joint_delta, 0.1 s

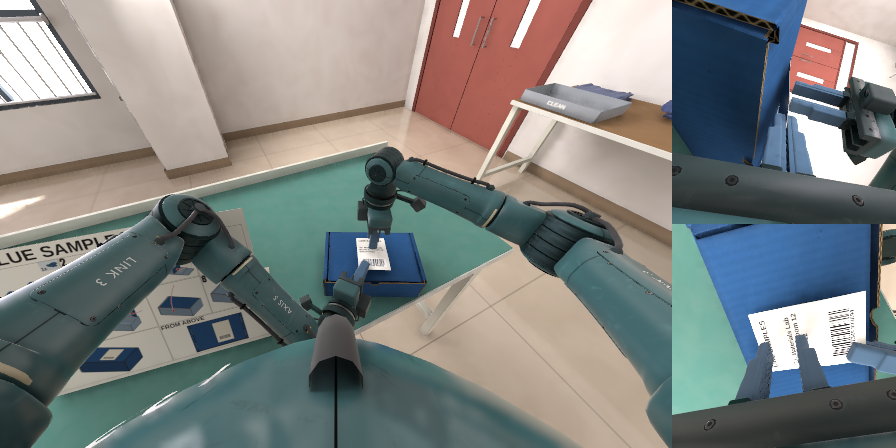R joints 67 23 -73 83 71 -96 -33, 494 -94 108, -5 1 -100, -100 2 5, 25. L joints 74 3 -136 107 -26 -91 40, 416 -67 97, 89 -44 -12, 13 0 99, 0. Torso joints 432. Base. Head 0 46. Camera 110 0 561, 70 0 -72, 0 -100 0

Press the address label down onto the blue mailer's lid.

R487496494490488516495500 L500500500500500500501500 B500500500
